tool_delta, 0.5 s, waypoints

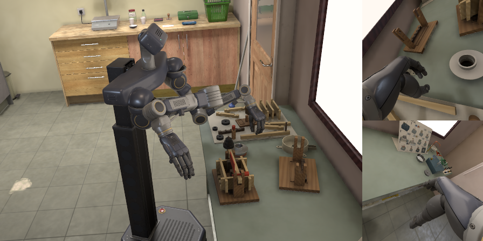R -53 788 1090, 0 100 0, 64 -1 -77, 96, tips 15 -12 123, 21 106 124, 4 106 125, -13 107 122, -28 104 102. L 351 1035 1741, -4 100 -6, -57 2 82, 24, tips 15 -27 124, 24 -66 126, 6 -66 125, -10 -41 66, -21 -39 59. Base. Camera 1908, -3 48 88, 100 7 0

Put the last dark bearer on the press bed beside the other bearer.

R499501501500500500500 L505547471494499510501t500500500i500501500m500501500r500500500l500500500
